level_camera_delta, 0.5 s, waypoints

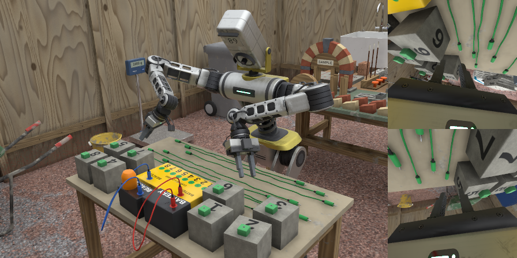R -255 603 1547, -60 78 15, -38 -12 -92, 31. L 151 602 1143, 9 78 -62, 94 14 31, 34. Base. Camera 724, -2 35 94, 100 5 0

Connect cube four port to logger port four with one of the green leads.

R489557513518485509500 L517555500491517481500 B500500500
